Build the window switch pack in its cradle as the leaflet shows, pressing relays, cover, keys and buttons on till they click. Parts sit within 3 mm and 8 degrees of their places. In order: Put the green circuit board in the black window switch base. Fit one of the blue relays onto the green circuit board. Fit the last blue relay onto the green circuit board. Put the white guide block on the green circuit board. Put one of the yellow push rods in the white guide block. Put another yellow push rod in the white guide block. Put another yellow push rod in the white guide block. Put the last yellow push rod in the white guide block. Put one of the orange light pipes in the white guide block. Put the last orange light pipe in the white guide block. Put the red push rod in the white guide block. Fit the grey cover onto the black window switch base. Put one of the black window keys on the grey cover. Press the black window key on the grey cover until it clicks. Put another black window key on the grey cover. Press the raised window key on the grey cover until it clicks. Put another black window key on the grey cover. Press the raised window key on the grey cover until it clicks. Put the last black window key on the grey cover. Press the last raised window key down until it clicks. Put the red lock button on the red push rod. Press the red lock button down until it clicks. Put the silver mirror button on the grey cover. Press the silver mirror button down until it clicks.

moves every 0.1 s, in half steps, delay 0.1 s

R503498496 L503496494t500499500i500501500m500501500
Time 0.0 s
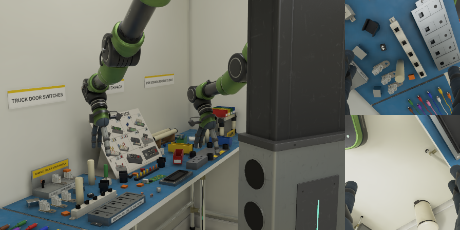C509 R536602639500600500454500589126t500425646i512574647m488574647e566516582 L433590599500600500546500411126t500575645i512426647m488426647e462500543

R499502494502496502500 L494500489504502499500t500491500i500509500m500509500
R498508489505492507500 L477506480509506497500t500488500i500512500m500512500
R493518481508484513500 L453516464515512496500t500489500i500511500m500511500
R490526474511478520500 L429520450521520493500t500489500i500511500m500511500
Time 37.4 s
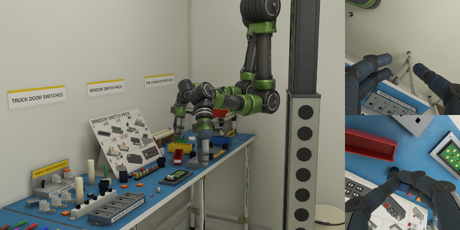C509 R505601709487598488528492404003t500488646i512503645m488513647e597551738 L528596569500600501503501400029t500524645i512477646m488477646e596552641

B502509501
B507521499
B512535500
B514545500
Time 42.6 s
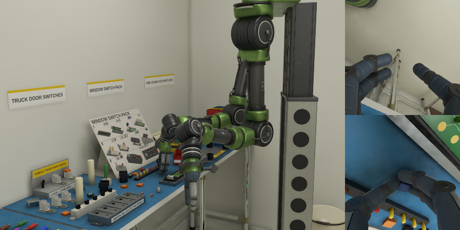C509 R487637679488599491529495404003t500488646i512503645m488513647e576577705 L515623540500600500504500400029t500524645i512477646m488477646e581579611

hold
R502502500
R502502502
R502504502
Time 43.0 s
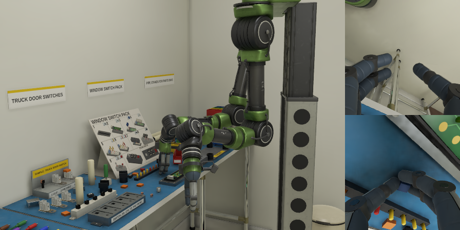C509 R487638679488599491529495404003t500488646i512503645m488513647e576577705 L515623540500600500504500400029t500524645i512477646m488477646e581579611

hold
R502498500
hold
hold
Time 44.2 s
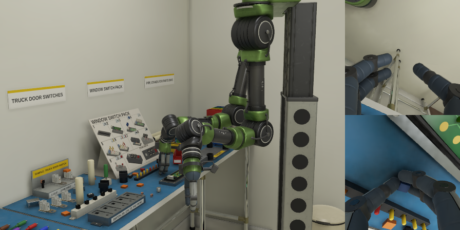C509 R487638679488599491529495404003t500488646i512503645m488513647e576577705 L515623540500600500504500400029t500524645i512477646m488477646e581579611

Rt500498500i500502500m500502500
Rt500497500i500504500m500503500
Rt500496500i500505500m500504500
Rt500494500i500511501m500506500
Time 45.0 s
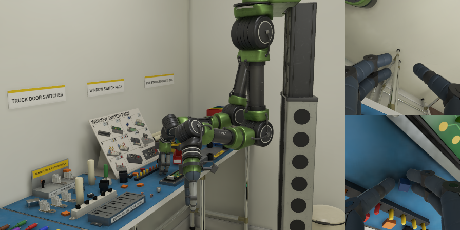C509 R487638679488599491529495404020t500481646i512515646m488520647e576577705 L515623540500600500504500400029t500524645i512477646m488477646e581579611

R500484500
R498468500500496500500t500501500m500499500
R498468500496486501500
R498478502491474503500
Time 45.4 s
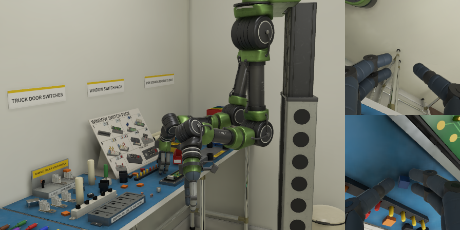C509 R487635678488599491530495405021t500480646i512518646m488519647e576577705 L515623540500600500504500400029t500524645i512477646m488477646e581579611

R498490502488466502500
R496492501487462504500
R498494502487462504500
R498494502487462504500
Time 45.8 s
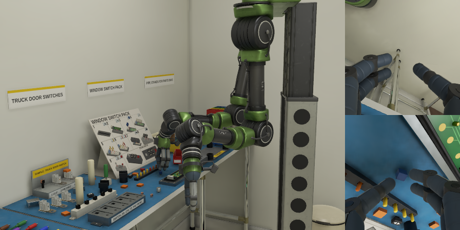C509 R486633678489598484544490411020t500481646i512518646m488518647e579578707 L515623540500600500504500400029t500524645i512477646m488477646e581579611

R496494499485462504500
R496496499485462504500
R496496499487462504500
R496496499487466504500
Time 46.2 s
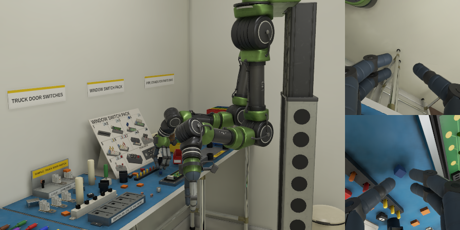C509 R485632678493596472566484427020t500481646i512518646m488518647e582579710 L515623540500600500504500400029t500524645i512477646m488477646e581579611

R496496501489472502500
R498498500491480503500
R500498500
hold
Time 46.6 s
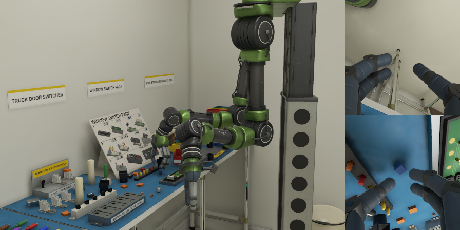C509 R484631677497594465578481440020t500481646i512518646m488518647e582579711 L515623540500600500504500400029t500524645i512477646m488477646e581579611

hold
R502498502500500500500
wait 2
R502500500500496500500
R502500500500492500500
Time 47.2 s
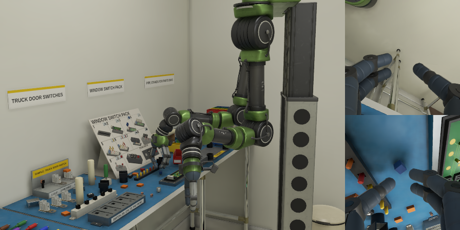C509 R484631677498593464580480443020t500481646i512518646m488518647e583579711 L515623540500600500504500400029t500524645i512477646m488477646e581579611

R502500500500486500500
R502498500500484500500
R502498498500484500500
R502498498500488500500
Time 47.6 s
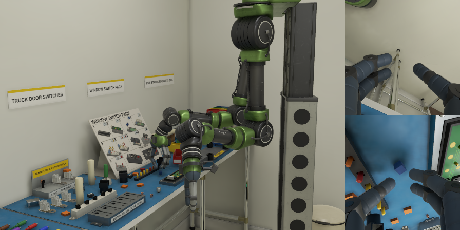C509 R484631677500593464584480449020t500481646i512518646m488518647e582579711 L515623540500600500504500400029t500524645i512477646m488477646e581579611

hold
hold
hold
R502498500500498500500
hold
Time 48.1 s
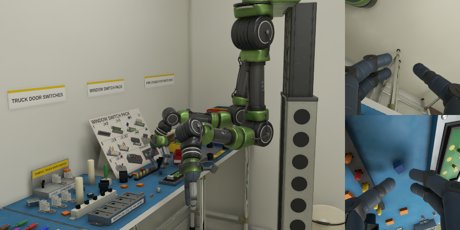C509 R484631677502593464586480453020t500481646i512518646m488518647e582579711 L515623540500600500504500400029t500524645i512477646m488477646e581579611

hold
hold
R502498500498500500500
hold
hold
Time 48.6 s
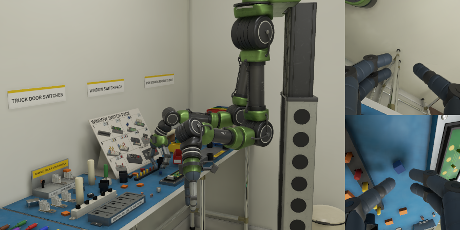C509 R484631677503593464587480454020t500481646i512518646m488518647e581579711 L515623540500600500504500400029t500524645i512477646m488477646e581579611

hold
R502500502
R502500502500502500500
hold
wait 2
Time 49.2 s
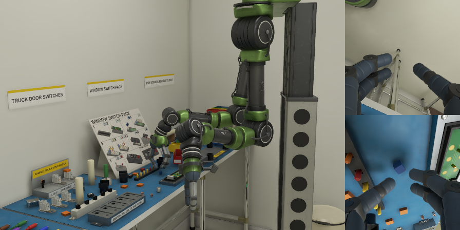C509 R484631677503593464586479454020t500481646i512518646m488518647e581579711 L515623540500600500504500400029t500524645i512477646m488477646e581579611

hold
R502498500
hold
hold
hold
R502498500
R502498500502498502500
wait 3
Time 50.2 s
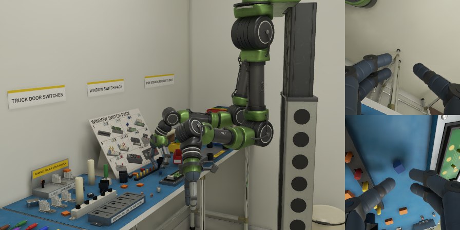C509 R484631677502593464587480454020t500481646i512518646m488518647e582579711 L515623540500600500504500400029t500524645i512477646m488477646e581579611

R504510501498502500500
R504522501
R504528503
R502526502
hold
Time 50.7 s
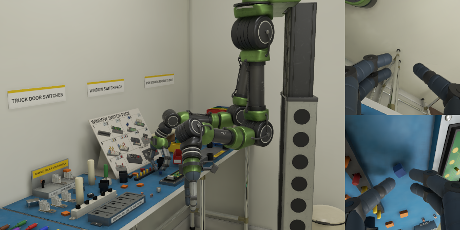C509 R484633677502593464586480454020t500481646i512518646m488518647e582579711 L515623540500600500504500400029t500524645i512477646m488477646e581579611

R502508500
R502502500
R502500500
hold
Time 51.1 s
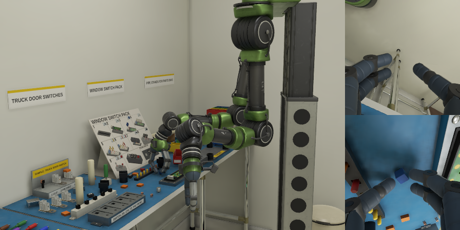C509 R485637677502593464586480454020t500481646i512518646m488518647e582579711 L515623540500600500504500400029t500524645i512477646m488477646e581579611

Rt500505500i500496500m500495500
Rt500506500
Rt500506500i500496501m500494500
Rt500506500i500495500m500494500
Rt500506500i500495500m500494500
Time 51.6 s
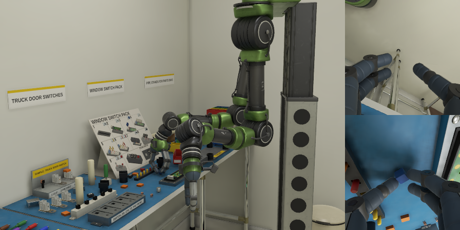C509 R484637677502593464586480454011t500486646i512514647m488514647e582579711 L515623540500600500504500400029t500524645i512477646m488477646e581579611

Rt500501499i500499499m500494499
Rt500500499m500494499
Rt500508496i500493497m500496498
Rt500519491i500484494m500489494
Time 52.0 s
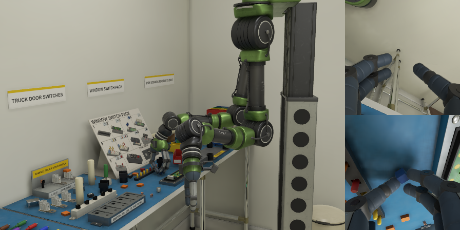C509 R484636677502593464586480454006t500488646i512514647m488507646e582579711 L515623540500600500504500400029t500524645i512477646m488477646e581579611

Rt500528485i500477490m500483491
R502496500t500527484i500473487m500483490
R507484493t500524486i500471486m500487493
R511472486
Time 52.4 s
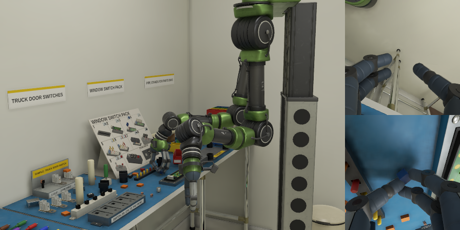C509 R484636677502593464586480454000t500494644i512516648m488499642e582579711 L515623540500600500504500400029t500524645i512477646m488477646e581579611

R518466477501506496500t500522487
R521468469499512494500i500470485
R527472462496522489500
R530472456494530485500
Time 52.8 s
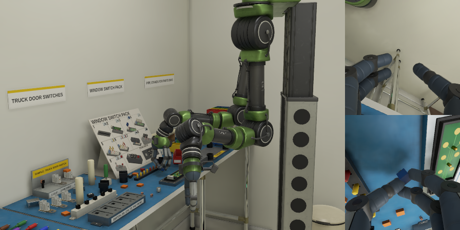C509 R487631673503593464584478451000t500494644i512516648m488499642e583579710 L515623540500600500504500400029t500524645i512477646m488477646e581579611

R533470449495536481500
R536468443495538481500
R536470443495538481500
R535474449495536481500
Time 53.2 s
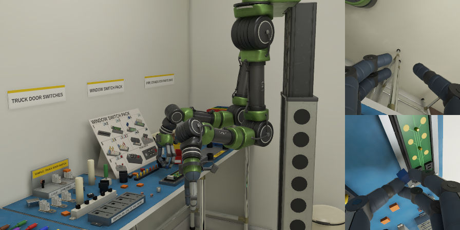C509 R492627666504592461572470438000t500494644i512516648m488499642e581579709 L515623540500600500504500400029t500524645i512477646m488477646e581579611

R532480457495530483500
R527486462496522487500
R521496469497514493500
R518506475
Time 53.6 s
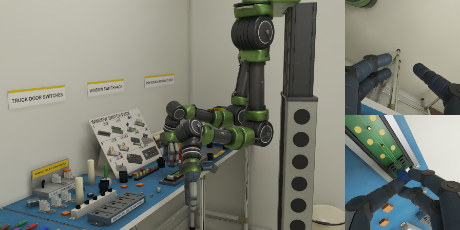C509 R497623656505590457554461425000t500494644i512516648m488499642e580578706 L515623540500600500504500400029t500524645i512477646m488477646e581579611

R513508484498500498500
Rt500521488i500469484
hold
hold
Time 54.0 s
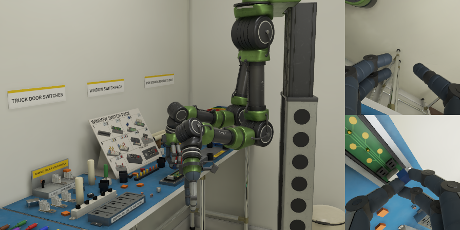C509 R500624652506590456550459424000t500494644i512516648m488499642e580578706 L515623540500600500504500400029t500524645i512477646m488477646e581579611

R499510506
R498522510498502500500
R498528510
R499526506
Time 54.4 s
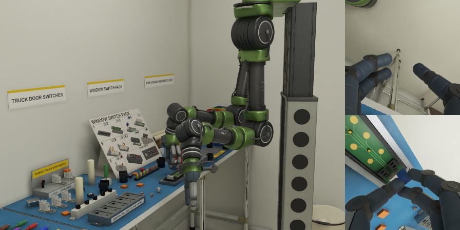C509 R500625652506589456550459424000t500494644i512516648m488499642e580578706 L515623540500600500504500400029t500524645i512477646m488477646e581579611

R502518502500500500500
hold
hold
hold
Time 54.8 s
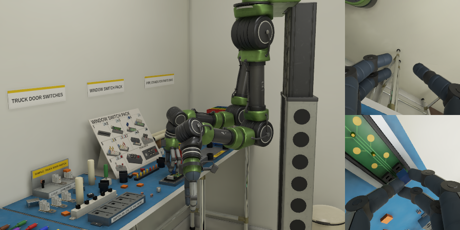C509 R499629653506589455549458424000t500494644i512516648m488499642e580578706 L515623540500600500504500400029t500524645i512477646m488477646e581579611

R500502500502500500500
R500504500t500520489i500468483
R500506500502502500500
hold
R502504500
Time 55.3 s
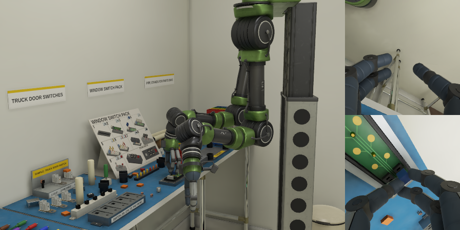C509 R499630653506590456549459423000t500494644i512515647m488498642e580578706 L515623540500600500504500400029t500524645i512477646m488477646e581579611

R502504502
R504506503
R504506503
R504508501
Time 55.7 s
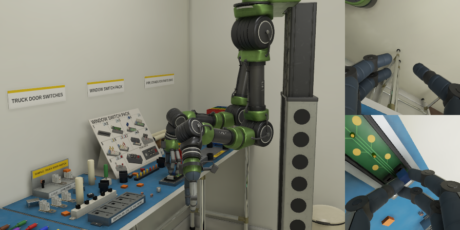C509 R499631653506590456549459423000t500494644i512515647m488498642e580578706 L515623540500600500504500400029t500524645i512477646m488477646e581579611

R504508501
R504510503
R504512503
R504514503
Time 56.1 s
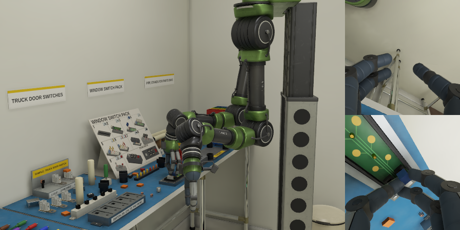C509 R499632653505590456549459423000t500494644i512515647m488498642e580578706 L515623540500600500504500400029t500524645i512477646m488477646e581579611

R504514503t500519490i500468482
R504516503
R504516503
R504518503
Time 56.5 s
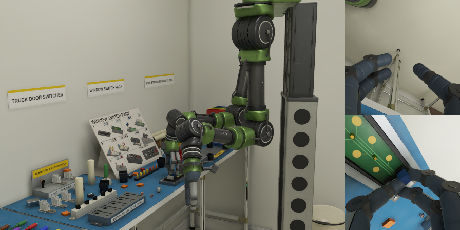C509 R499632653505590456549459423000t500494643i512516647m488498642e580578706 L515623540500600500504500400029t500524645i512477646m488477646e581579610

R503520505t500524485i500473489
R503522505
hold
R506520503
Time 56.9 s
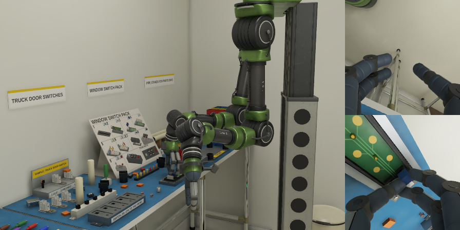C509 R499633653505589455549459423000t500496642i512517648m488499642e580578706 L515623540500600500504500400029t500524645i512477646m488477646e581579610

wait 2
R506522503
hold
R506524503
R505526505
hold
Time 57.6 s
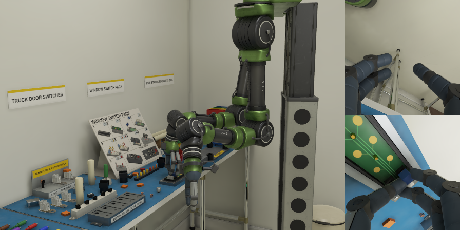C509 R499633653505589455549459423000t500497642i512518648m488500641e580578706 L515623540500600500504500400029t500524645i512477646m488477646e581579611

hold
R506526503
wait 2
R506528503
R506530503
R505532505
R505532505
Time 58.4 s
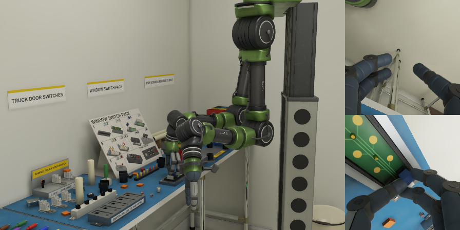C509 R499633653504589455549459423000t500498642i512519648m488500641e580578706 L515623540500600500504500400029t500524645i512477646m488477646e581579611

hold
R505532505505500497500
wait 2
R506524503
R504516503
R504510503
R502504502
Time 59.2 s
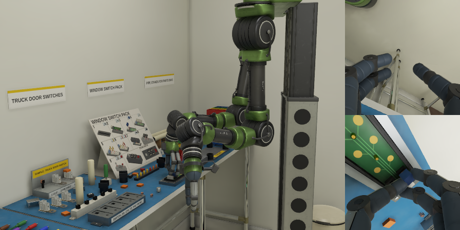C509 R499633653504589455550459423000t500498641i512519648m488501641e580578706 L515623540500600500504500400029t500524645i512477646m488477646e581579610

R502498502
R500496500
R502496500
R502496500
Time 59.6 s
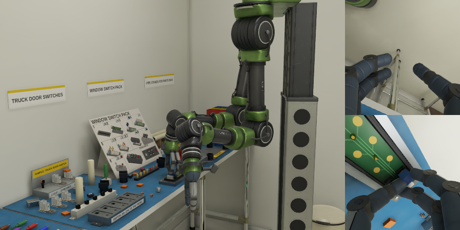C509 R499632653505590456549460423000t500497642i512518648m488499642e580578706 L515623540500600500504500400029t500524645i512477646m488477646e581579610

hold
hold
hold
hold
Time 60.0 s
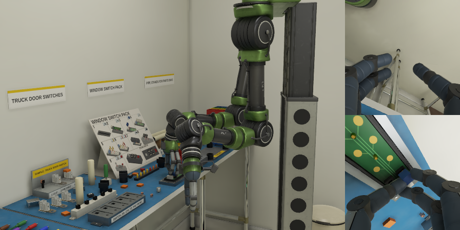C509 R499632653505590457549460423000t500497642i512518648m488500642e580578706 L515623540500600500504500400029t500524645i512477646m488477646e581579611

hold
R502496502
R502494502
R500490502
R500488502
hold
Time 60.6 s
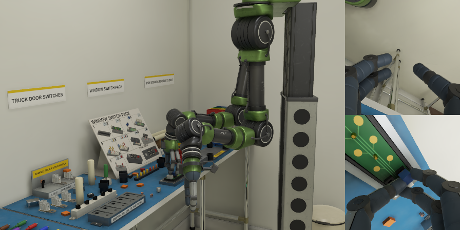C509 R499631653505590457549460423000t500497642i512518648m488500642e580578706 L515623540500600500504500400029t500524645i512477646m488477646e581579611

hold
hold
R504502499501510504500
R507504497503520509500
